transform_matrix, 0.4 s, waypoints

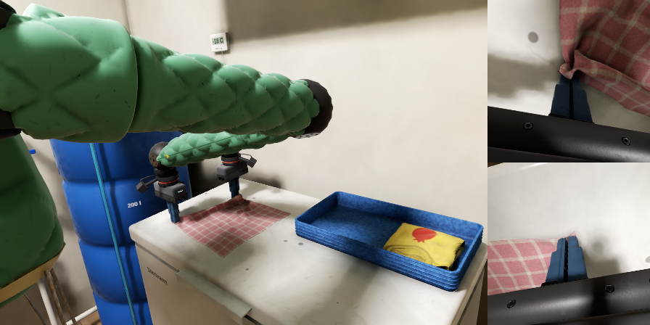R 562 227 24, 0 0 -100, 0 100 0, 2. L 799 191 22, 0 0 -100, -100 0 0, 2. Base. Camera 54 -635 504, 66 68 -31, 69 -72 -10
right matrix: -1.000 0.000 -0.001 0.562 0.000 1.000 0.001 0.227 0.001 0.001 -1.000 0.024; gripper: 0.002
left matrix: 0.001 -1.000 -0.002 0.799 -1.000 -0.001 -0.003 0.191 0.003 0.002 -1.000 0.022; gripper: 0.002
base: 0.000 0.000 0.000

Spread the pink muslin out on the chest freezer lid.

right matrix: -1.000 0.006 -0.008 0.562 0.006 1.000 -0.002 0.231 0.008 -0.002 -1.000 0.020; gripper: 0.003
left matrix: -0.009 -1.000 0.004 0.800 -1.000 0.009 -0.002 0.193 0.002 -0.004 -1.000 0.020; gripper: 0.003
base: 0.000 -0.001 0.000
